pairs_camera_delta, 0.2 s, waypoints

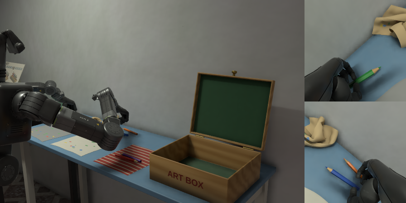R -182 136 1752, 1 97 25, 60 -21 77, 14, tips 18 27 106, 17 67 107, 7 43 74, -10 40 67, -21 39 59. L -522 89 2030, 2 97 25, -72 18 -67, 2, tips 18 -34 107, 19 -56 108, 6 -44 64, -10 -42 57, -22 -41 52. Base. Camera 615, -1 -97 -25

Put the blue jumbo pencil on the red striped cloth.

R: position x=+0 y=+12 z=+19 rotation rx=+0.3 ry=+0.1 rz=-0.1 grip=-1 thumb thumb_x=+0 thumb_y=+1 thumb_z=+0 index index_x=+0 index_y=+0 index_z=+0 middle middle_x=+0 middle_y=+0 middle_z=+0 ring ring_x=+0 ring_y=+0 ring_z=+0 little little_x=+0 little_y=+0 little_z=+0 | L: position x=+0 y=+0 z=+0 grip=-2 thumb thumb_x=+0 thumb_y=-4 thumb_z=-2 index index_x=+1 index_y=+3 index_z=-2 middle middle_x=+0 middle_y=+0 middle_z=+0 ring ring_x=+0 ring_y=+1 ring_z=+1 little little_x=+1 little_y=+1 little_z=+1 | base forward=+0 left=+0 turn_left=+0.0
